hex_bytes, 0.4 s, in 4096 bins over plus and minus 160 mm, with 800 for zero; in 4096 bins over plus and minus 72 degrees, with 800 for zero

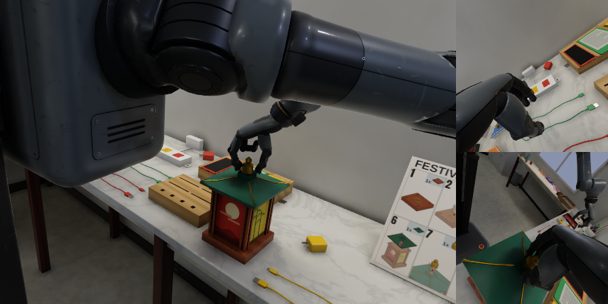R 83 315 727, 0 100 0, -96 0 28, 33, tips 17 22 123, 26 72 125, 6 72 124, -13 40 66. L -287 328 1065, 0 100 -1, -54 -1 -84, 42, tips 16 -17 124, 26 -76 124, 6 -76 124, -13 -40 67. Base. Camera 537, 4 36 93, 99 -10 0

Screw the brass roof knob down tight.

80C7FC7FF8087FC300A748008008008008008008008008008008008008008008008008008008F7800800800800800800800800800800800800800800800
